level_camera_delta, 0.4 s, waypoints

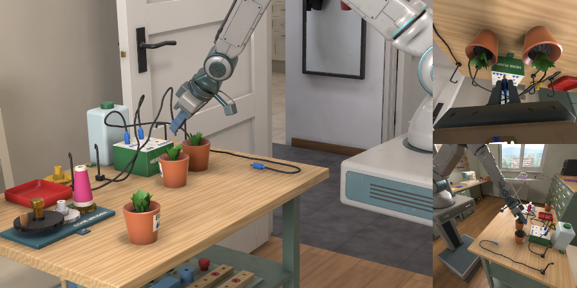R -112 457 1748, -51 77 39, -43 16 -89, 13. Base. Camera 589, -1 28 96, 100 3 0

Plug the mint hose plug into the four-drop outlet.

R466521547485521509487 B500500500
